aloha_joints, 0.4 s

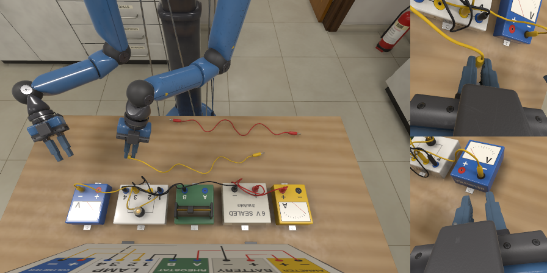R joints 45 -4 105 52 -85 -72, 473 -359 925, 70 41 -59, 51 -86 1, 23. L joints -44 10 101 -4 -79 51, 467 -138 933, 43 -31 -85, 3 -93 36, 11. Torso joints 731. Base. Camera 754 111 1577, -48 0 -88, -1 100 0
[-0.772, 0.166, 1.769, -0.076, -1.379, 0.885, 0.12, 0.781, -0.063, 1.828, 0.903, -1.478, -1.265, 0.25, 0.731, 0.000, 0.000, 0.000]

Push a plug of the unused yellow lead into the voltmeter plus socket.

[-0.857, 0.311, 1.473, -0.260, -1.089, 0.520, 0.00, 0.781, -0.063, 1.828, 0.904, -1.478, -1.265, 0.25, 0.731, 0.000, 0.000, 0.000]
